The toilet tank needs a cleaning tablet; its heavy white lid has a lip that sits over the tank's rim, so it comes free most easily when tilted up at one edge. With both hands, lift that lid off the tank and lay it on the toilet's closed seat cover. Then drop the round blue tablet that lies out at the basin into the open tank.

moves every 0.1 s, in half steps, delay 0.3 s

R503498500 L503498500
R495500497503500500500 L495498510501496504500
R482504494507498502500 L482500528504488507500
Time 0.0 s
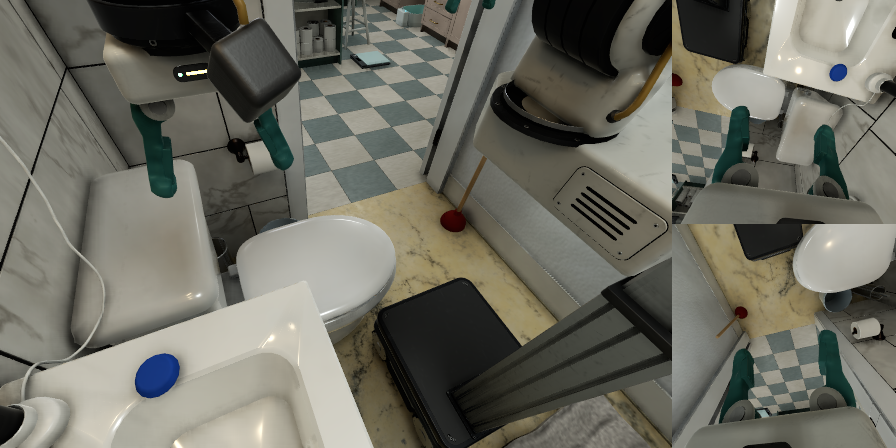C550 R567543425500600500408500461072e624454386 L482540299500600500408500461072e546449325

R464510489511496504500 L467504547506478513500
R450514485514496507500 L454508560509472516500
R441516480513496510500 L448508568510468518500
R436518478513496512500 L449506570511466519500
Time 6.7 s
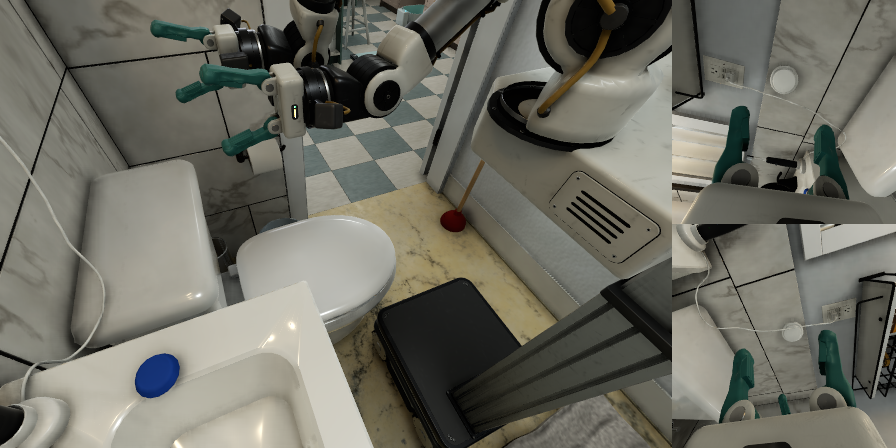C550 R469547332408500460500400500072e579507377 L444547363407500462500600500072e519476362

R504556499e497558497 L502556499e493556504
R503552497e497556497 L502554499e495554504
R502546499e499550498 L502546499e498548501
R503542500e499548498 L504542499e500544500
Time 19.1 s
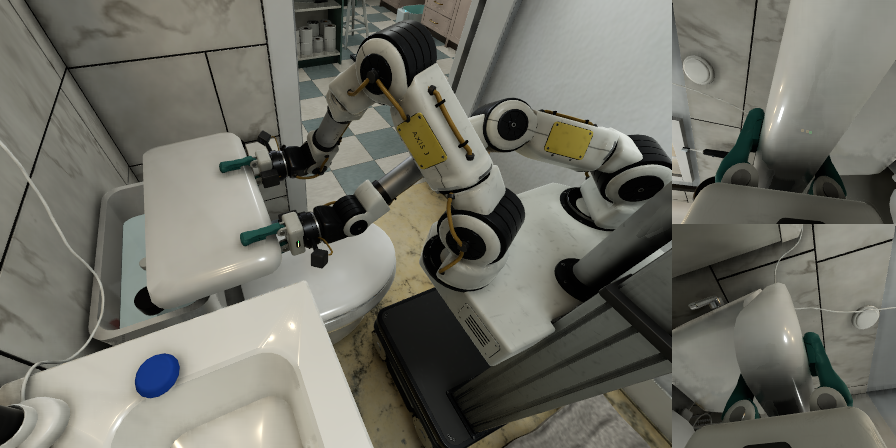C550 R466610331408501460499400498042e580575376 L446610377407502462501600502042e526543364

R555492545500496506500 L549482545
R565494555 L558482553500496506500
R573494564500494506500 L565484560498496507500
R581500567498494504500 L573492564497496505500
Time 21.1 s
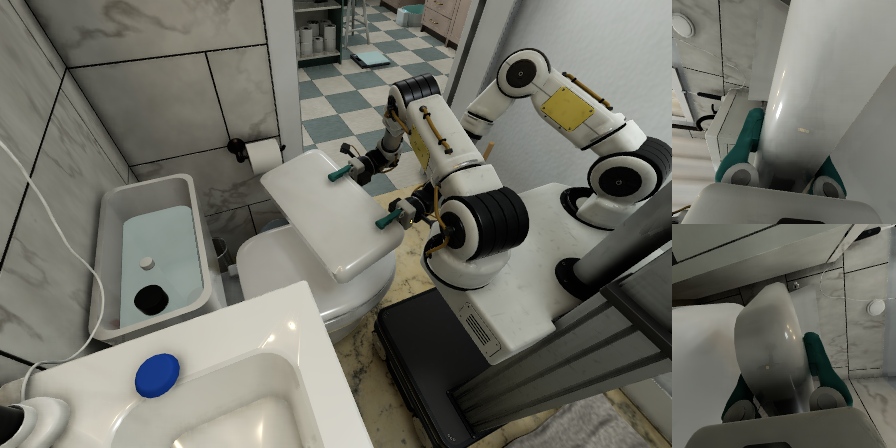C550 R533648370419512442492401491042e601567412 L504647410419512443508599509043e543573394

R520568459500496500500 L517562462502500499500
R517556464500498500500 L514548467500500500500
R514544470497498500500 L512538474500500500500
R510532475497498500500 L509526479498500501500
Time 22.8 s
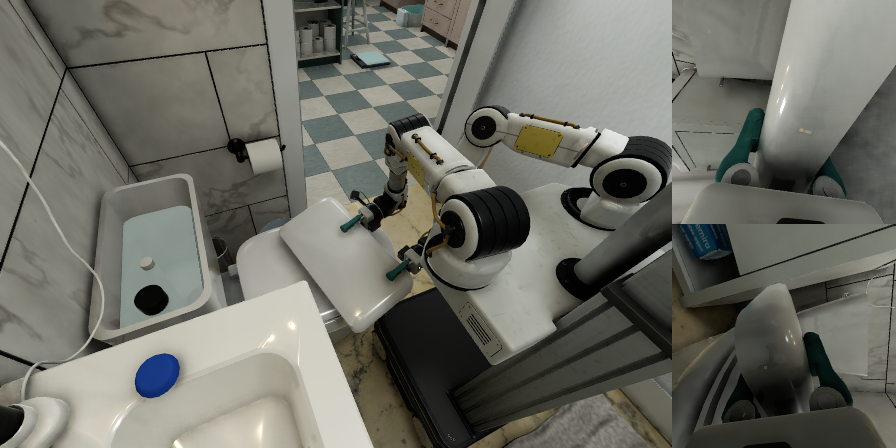C550 R543681356422522441483402486042e594595410 L513681395421522443518597514042e545596397

L499498498
hold
hold
L506498500
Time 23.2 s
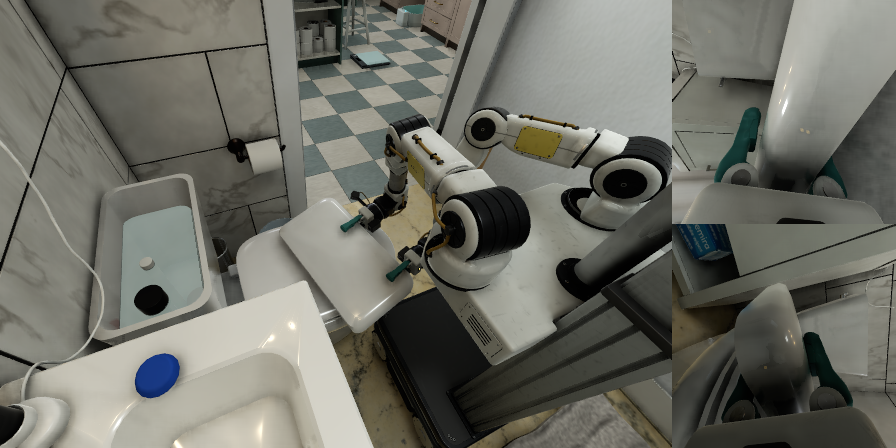C550 R543681355422521441483402487042e594596410 L513681395421522443518597514061e546596397

R502496499505500493500 L530492519
R502494499506500492500 L559486541
R502492499 L577482553
L576474551502498499500
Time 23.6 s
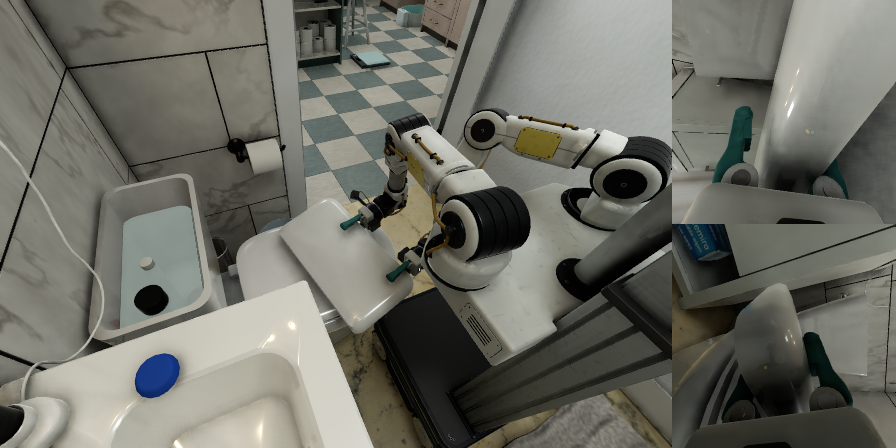C550 R543682355422521441484402488042e594597410 L513681396421524443519597515066e545595397

R503500500503500497500 L555448537513492497500
R504506502500498500500 L530418519524488498500
R505510503498500504500 L512398505531484497500
R505512503497500505500 L503392497531480497506
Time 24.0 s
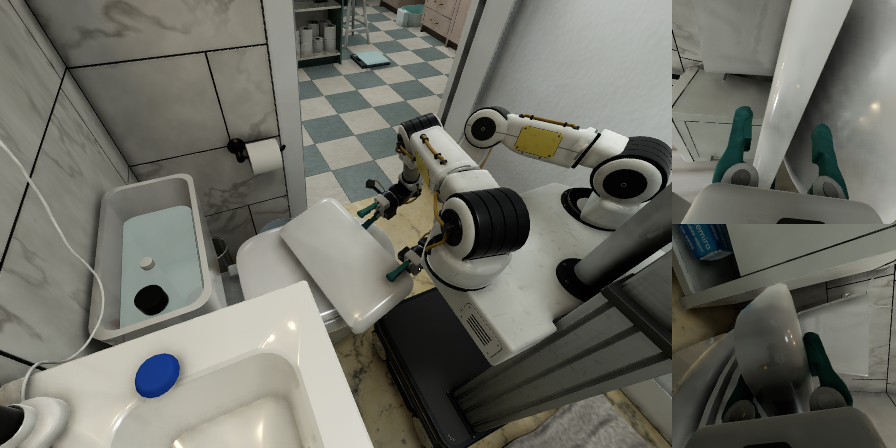C550 R543681355422522441482402487042e594596410 L526678405421525443519597515066e552596398

R503514503497500505500 L484396482521472497500
R504516505495500507500 L467400465511464498500
R504518505494500508500 L454404455503462497500
R504518505494500508500 L448406452502462499500
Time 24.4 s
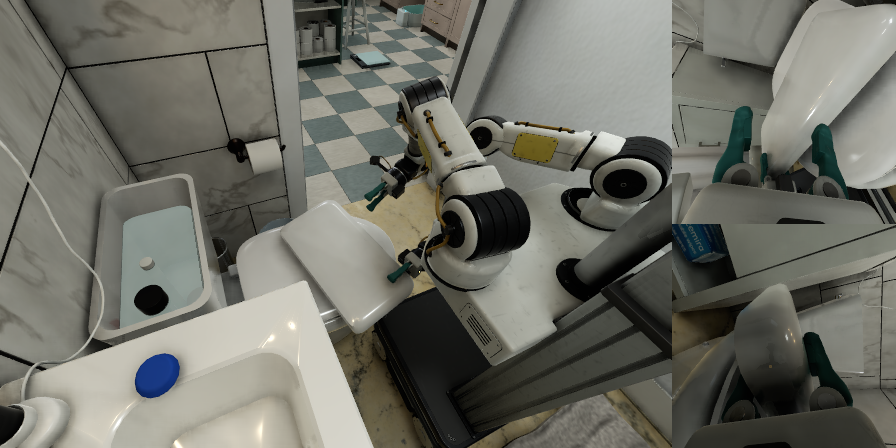C550 R544684356421514440489401492042e595602410 L530658408429539441519591538067e549576396

R504514502497502505500 L443412449503462500500
R503510500498502501500 L440418446507462502500
R503508500498502501500 L438420443508460503500
R503510500498502501520 L437424439508462503500
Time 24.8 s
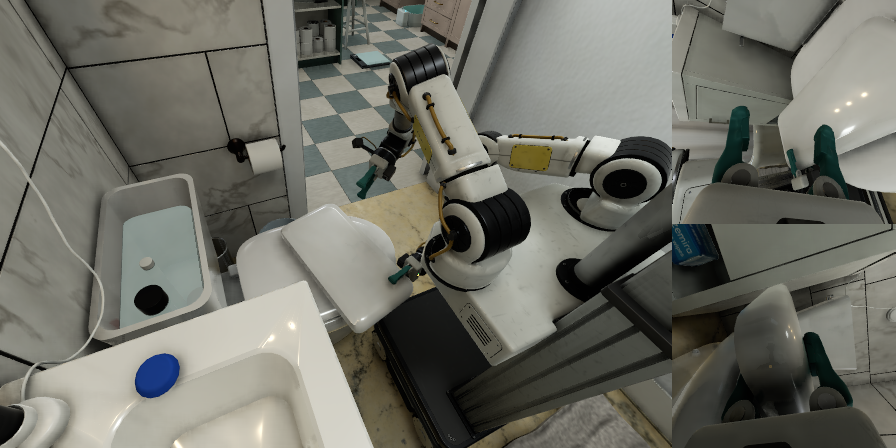C550 R545689356421502439498400499042e597611408 L521639399446543428510589545072e540559387

L437428436511462504500
L437434433511464504500
L437438430512464505500
L439440426514464507500
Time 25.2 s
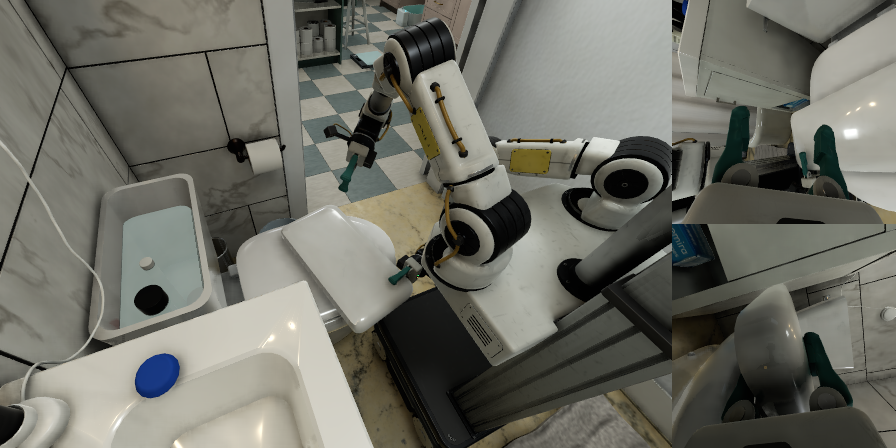C550 R545689356421499439501400500042e597614407 L508624388465547419496586551072e535546375

L442442423515464508500
L445444421516466510500
L447448417516466510500
L448452415518468511500
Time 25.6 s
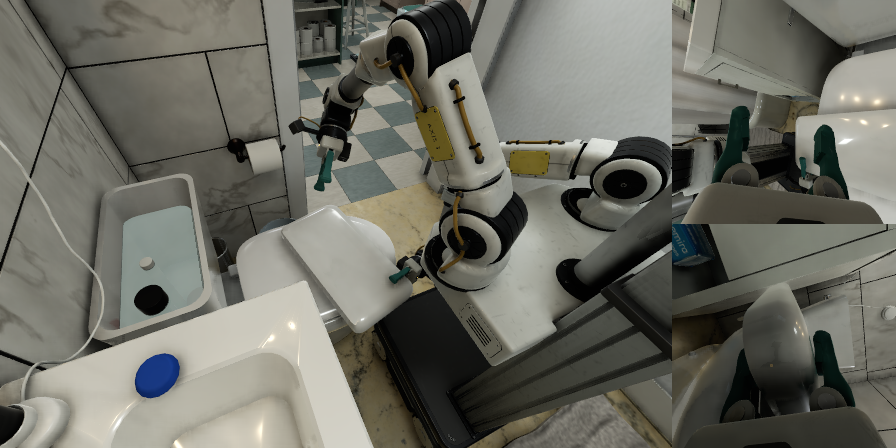C550 R545691357421499439501400501063e598616407 L496612374484554417480580556072e533537362

L451454413517468514500
R507500502 L454454410519468516500
R528500518 L457456407517470517500
R550500536 L459458406518472518500
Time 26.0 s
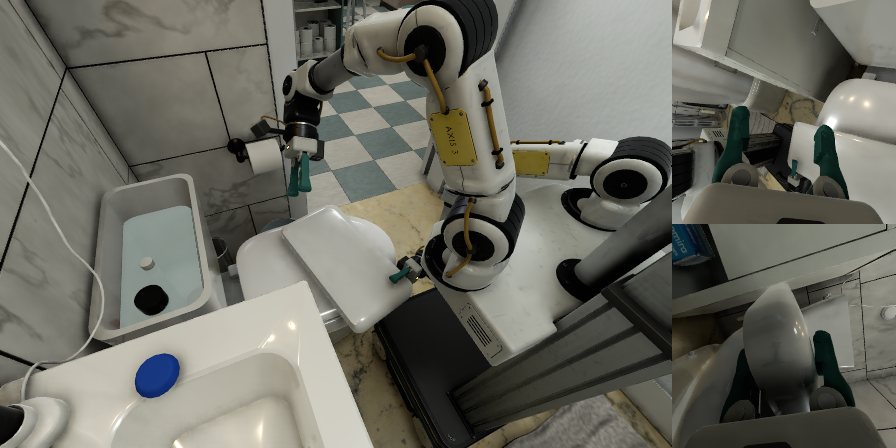C550 R545691357420499439501400501063e598616407 L487604360497562421463573558072e535531351

R563496549 L460460405517472520500
R564494550 L462462404518474521500
R558486555 L463464402517474523500
R551478559 L466464400517476525500
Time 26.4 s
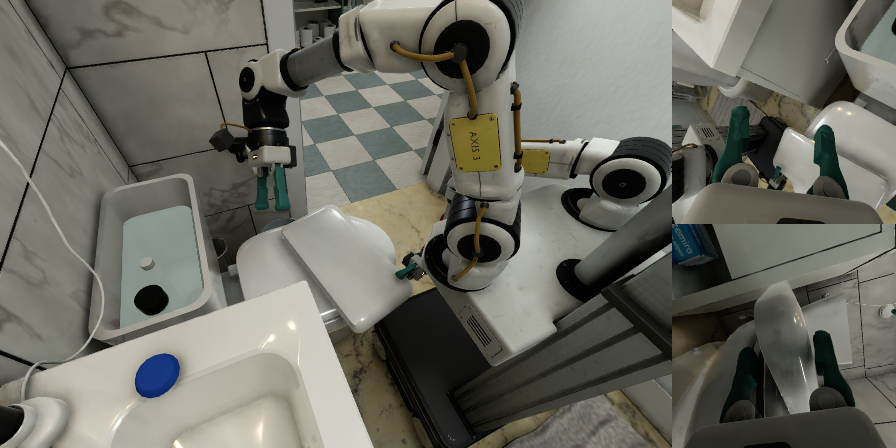C550 R551691361420499439500400501062e600615409 L476595339506573432441558556072e539528342

R548472562 L468466398515476527500
R544474560 L468466398515478527500
R528482539 L469466397515478529500
R512492516 L469468397513480531500
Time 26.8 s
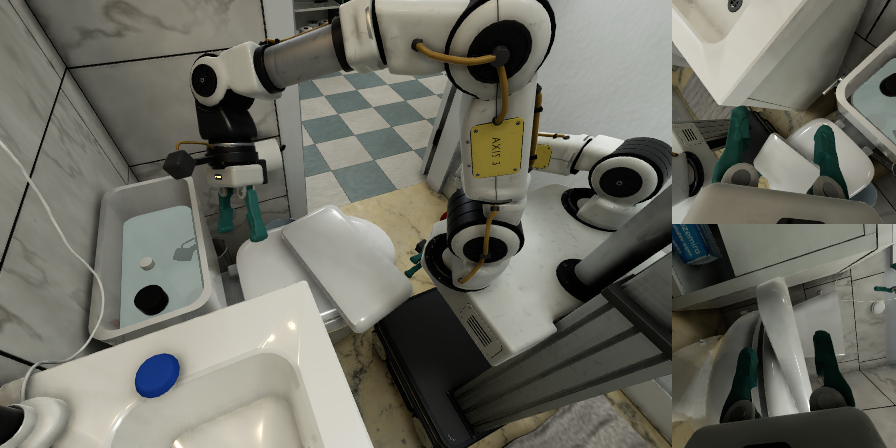C550 R562688373420499440500400500062e604611415 L469588319506581442424541550072e541526336

L468470395510482533500
L468472398509482532500
R502498499 L474476412508484530500
L481480432505488525500
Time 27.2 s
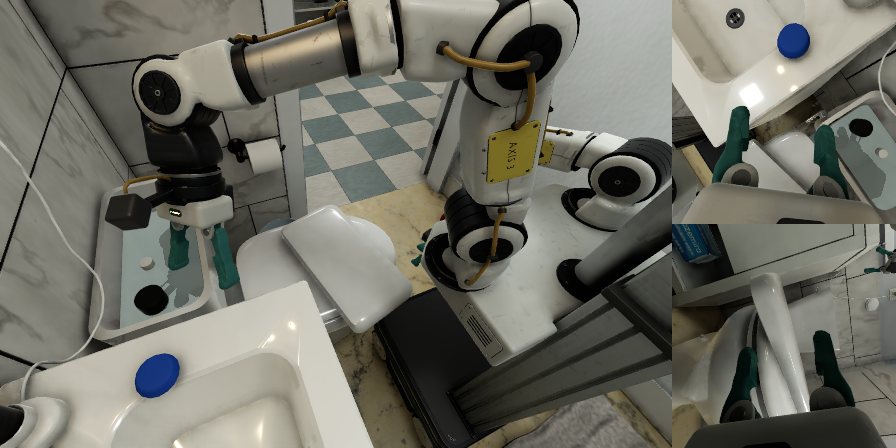C550 R567686380420499439501400501062e607608419 L463582298497587451411520540072e542525332

L490488461
L495496485
hold
hold
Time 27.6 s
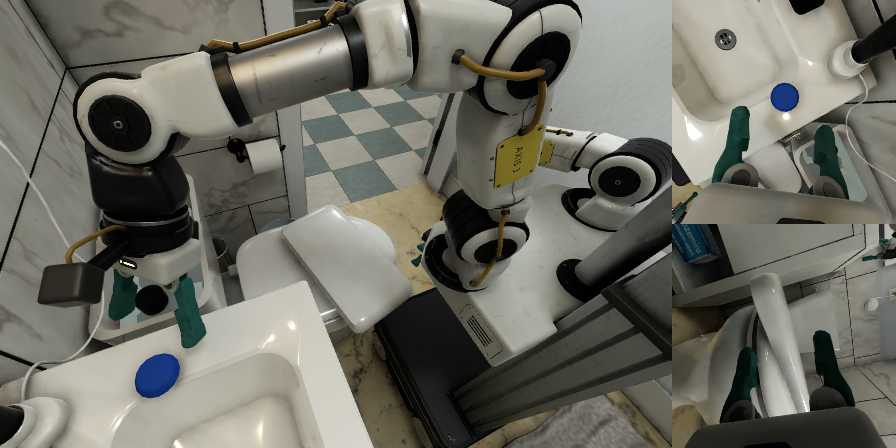C550 R567686379420499439501400501062e607608419 L458578282486588454405501531072e541526328

hold
hold
hold
R498500501 L501498502501500502500
hold
